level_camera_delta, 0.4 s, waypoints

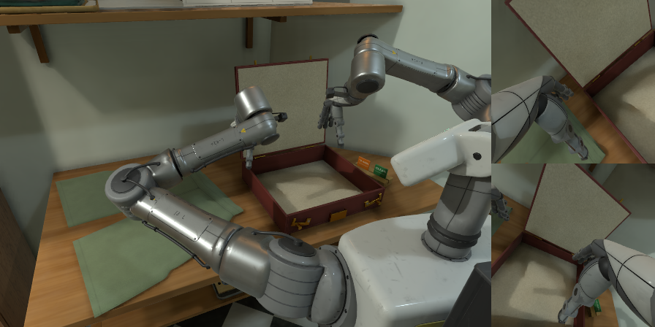R 259 400 842, 0 100 0, -16 0 99, 104, tips 9 -10 133, 25 112 135, 7 113 135, -11 113 131. L 6 477 839, 0 100 0, 27 0 -96, 104, tips 9 10 133, 25 -112 135, 7 -113 135, -11 -113 131. Base. Camera 659, 1 52 86, 100 -1 0

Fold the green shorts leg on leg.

R504500498500500501500 L504499498500500500500 B503545521
